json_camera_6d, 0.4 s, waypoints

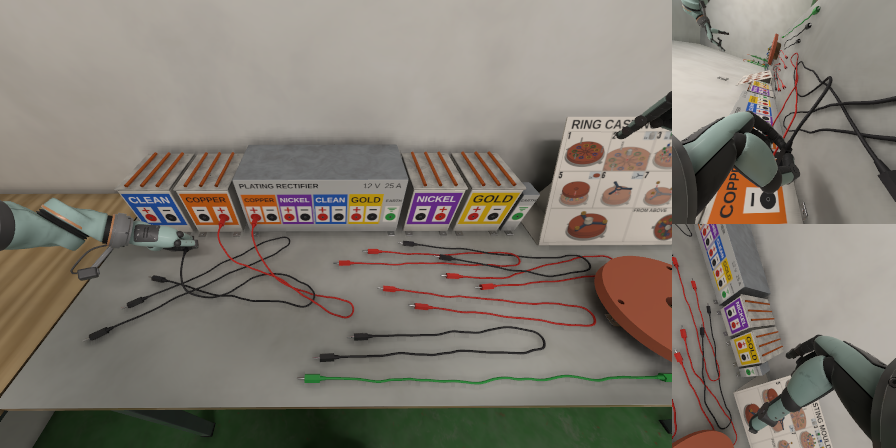R 409 -92 317, 27 59 76, -36 -67 65, 61, tips 13 -11 103, 13 89 104, 5 37 63. L -328 53 577, 18 31 93, -98 15 14, 2, tips 15 -29 90, 15 -48 92, 6 -38 52. Base. Head 0 34. Camera 507, 0 -70 -72
{"right": {"position": [0.409, -0.092, 0.317], "rotation": [-0.891, 0.454, -0.032, -0.363, -0.668, 0.649], "gripper": 0.061, "thumb": [0.013, -0.011, 0.103], "index": [0.013, 0.089, 0.104], "middle": [0.005, 0.037, 0.063]}, "left": {"position": [-0.328, 0.053, 0.577], "rotation": [0.098, 0.938, -0.332, -0.978, 0.152, 0.141], "gripper": 0.002, "thumb": [0.015, -0.029, 0.090], "index": [0.015, -0.048, 0.092], "middle": [0.006, -0.038, 0.052]}, "base": [0.000, 0.000, 0.000], "head": [0.000, 0.600]}

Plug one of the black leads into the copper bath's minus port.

{"right": {"position": [0.409, -0.092, 0.317], "rotation": [-0.891, 0.454, -0.032, -0.363, -0.667, 0.650], "gripper": 0.060, "thumb": [0.013, -0.010, 0.103], "index": [0.013, 0.089, 0.104], "middle": [0.005, 0.036, 0.063]}, "left": {"position": [-0.328, 0.044, 0.588], "rotation": [0.075, 0.933, -0.351, -0.978, 0.137, 0.156], "gripper": 0.000, "thumb": [0.016, -0.040, 0.084], "index": [0.019, -0.036, 0.084], "middle": [0.006, -0.038, 0.052]}, "base": [0.000, 0.000, 0.000], "head": [0.001, 0.600]}
